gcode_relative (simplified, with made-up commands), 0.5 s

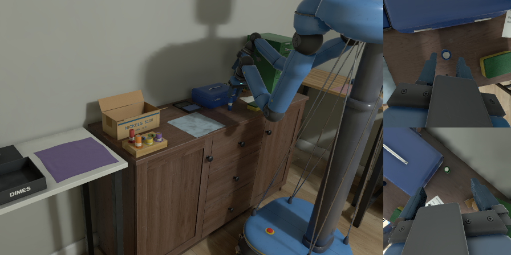R 716 -167 965, 29 32 -90, 74 -67 0, 94. L 529 58 901, 37 -14 -92, -34 -94 1, 42. Base. Camera -543 1422 1511, 64 -63 -44, -67 -73 7

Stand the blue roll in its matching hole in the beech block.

T2 G91 G1 X11.9 Y-3.7 Z-29.7 A0.0 B0.0 C0.0 S32.2
